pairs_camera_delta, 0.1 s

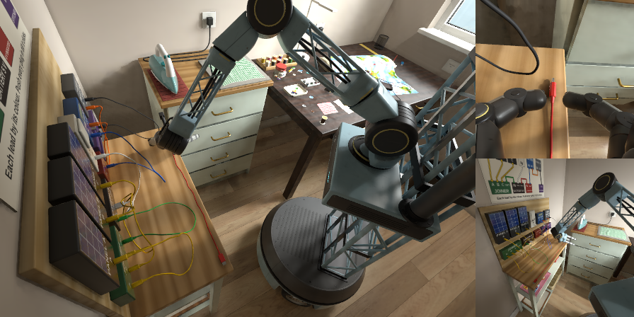R -310 -94 1025, -36 -12 93, 90 -30 31, 20, tips 0 -23 158, 30 124 158, 0 20 160, -30 124 157. Base. Camera 1519, 10 -66 -75

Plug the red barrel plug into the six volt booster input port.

position x=-2 y=+1 z=+3 rotation rx=-0.1 ry=-0.1 rz=+0.0 grip=+1 thumb thumb_x=+0 thumb_y=-1 thumb_z=+0 index index_x=+0 index_y=+2 index_z=-2 middle middle_x=+0 middle_y=+1 middle_z=+0 ring ring_x=+0 ring_y=+0 ring_z=+0 | base forward=+0 left=+0 turn_left=+0.0
